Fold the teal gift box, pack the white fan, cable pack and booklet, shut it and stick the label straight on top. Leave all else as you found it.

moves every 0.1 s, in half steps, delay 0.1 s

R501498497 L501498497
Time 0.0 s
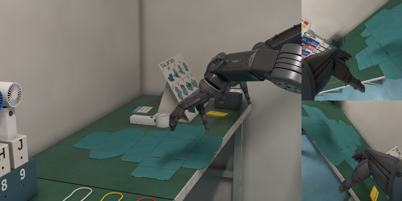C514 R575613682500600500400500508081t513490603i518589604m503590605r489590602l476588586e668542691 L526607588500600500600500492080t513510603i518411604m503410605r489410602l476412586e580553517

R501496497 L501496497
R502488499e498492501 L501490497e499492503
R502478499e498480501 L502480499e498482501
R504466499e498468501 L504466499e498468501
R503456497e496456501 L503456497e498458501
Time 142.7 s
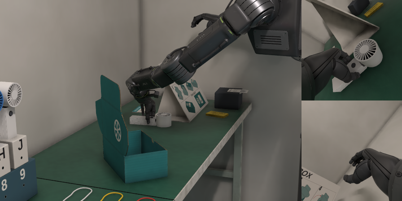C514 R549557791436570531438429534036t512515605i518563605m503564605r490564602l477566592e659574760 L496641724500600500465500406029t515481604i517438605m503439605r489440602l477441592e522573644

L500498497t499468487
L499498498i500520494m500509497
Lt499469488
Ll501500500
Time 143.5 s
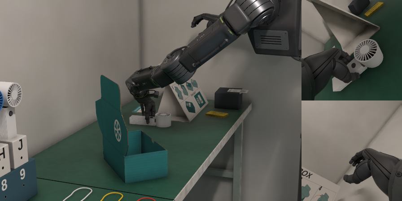C514 R549557791436570531438429534036t512515605i518563605m503564605r490564602l477566592e659574760 L495641725500600500465500406030t514481604i518439605m503439605r489439602l478439592e522572644

L500494497t499468487i500520494
L500486497
L500472497
L501450494
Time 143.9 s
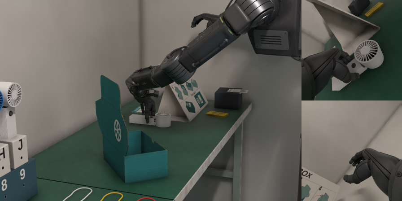C514 R549557791436570531438429534036t512515605i518563605m503564605r490564602l477566592e659574760 L495640725500600500465500406030t513481604i518439605m503438605r490439602l478438592e521572644

L500430490502496499500
L498428470502484499500e467486430
L493434446502468499500
L492444427500456500500
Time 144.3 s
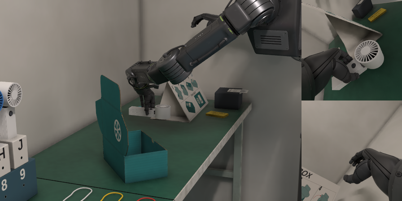C514 R549557791436570531438429534036t512515605i518563605m503564605r490564602l477566592e659574760 L495631723499600500470500405030t513481604i518439605m503438605r490438602l478438592e518571638

L492450417502452499500
L491452413500450497500
L491454413500450497500
L492458410500448497500
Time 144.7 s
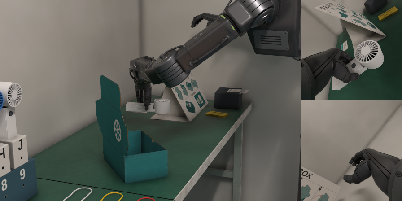C514 R549557791436570531438429534036t512515605i518563605m503564605r490564602l477566592e659574760 L493623710499600500496500400030t513481604i518439605m503438605r490438602l478438592e514570619

L493464409500448500500
L495468407500448500500t501469488i499519494r500504499l499501500
L496472405500450500500
L496478405500450497500
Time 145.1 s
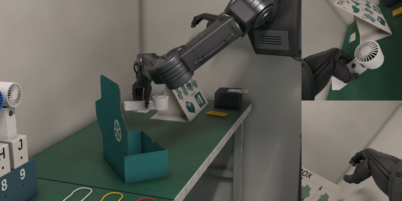C514 R549557791436570531438429534036t512515605i518563605m503564605r490564602l477566592e659574760 L492617695499600500525500403030t513481604i518439605m503438605r489438602l477438592e515568602

L497482404502448499500
L500488404500448500500t501468487l500501500
L502494403500448500500
L502496403499448498500
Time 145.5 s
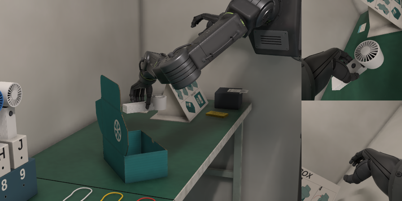C514 R549557791436570531438429534036t512515605i518563605m503564605r490564602l477566592e659574760 L491615680500600501551501414030t513481604i518439605m503438605r489438602l477438592e519564588

L502498403499448498500
L499498402500450500500
L497498404500450500500
L496498402500450500500
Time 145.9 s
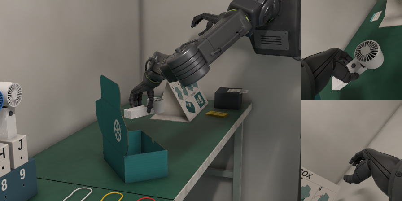C514 R549557791436570531438429534036t512515605i518563605m503564605r490564602l477566592e659574760 L491614665500600501573501432030t513481604i518439605m503438605r489438602l477438592e524560576

L494498403499448498500
L494498403499448498500
L492498403499448498500
L490496404498448501500
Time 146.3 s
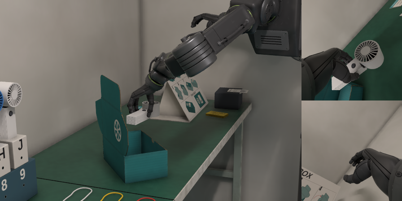C514 R549557791436570531438429534036t512515605i518563605m503564605r490564602l477566592e659574760 L490614649500600501589500455030t513481604i518439605m503438605r489438602l477438592e527551567

L489494402498448501500t502468487i499520494l501501500
L487494403498448501500
L487494403500448500500
L486494404500448500500
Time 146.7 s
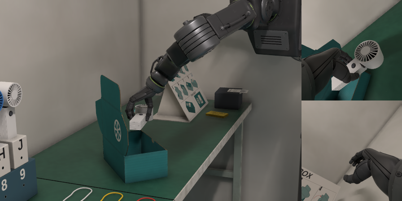C514 R549557791436570531438429534036t512515605i518563605m503564605r490564602l477566592e659574760 L488614634500600501598500482030t513481604i517439605m503438605r489438602l478438592e529540562

L486494404499448498500
L484492403499448498500
L484494403497448500500
L486496404498448501500
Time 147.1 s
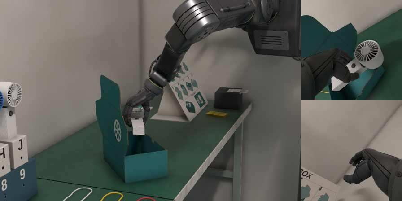C514 R549557791436570531438429534036t512515605i518563605m503564605r490564602l477566592e659574760 L486613619500600501599500511030t513481604i517439605m503439605r489438602l478438592e528528561

L486498412498450501500
L492500437500464500500
L496498464
hold
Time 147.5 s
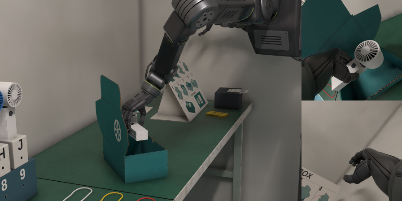C514 R549557791436570531438429534036t512515605i518563605m503564605r490564602l477566592e659574760 L484613606500600501594500534030t513481604i517439605m503439605r489438602l478438592e527519561

hold
L502498499
hold
L502502499
L499522498
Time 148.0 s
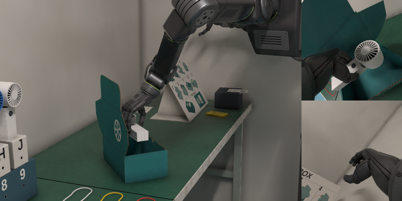C514 R549557791436570531438429534036t512515605i518563605m503564605r490564602l477566592e659574760 L484613605500600500593500536030t513481604i517439605m503439605r489438602l478438592e527518561

L496544498
L497562500r500503500l499500500
L500570500
L502572499
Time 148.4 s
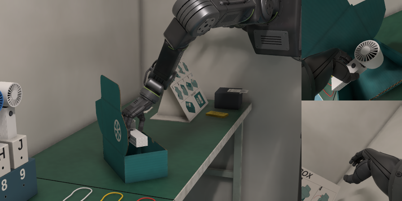C514 R549557791436570531438429534036t512515605i518563605m503564605r490564602l477566592e659574760 L483619605500600500593500536030t513481604i517439605m503438605r489438602l478438592e528525561

L504574499
L504574499r501505499l500501500
L503570500
L503550500
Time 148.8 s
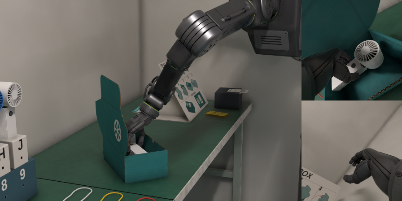C514 R549557791436570531438429534036t512515605i518563605m503564605r490564602l477566592e659574760 L483631605500600500593499536030t513481604i517439605m503438605r489438602l477438592e530538560

hold
hold
hold
hold
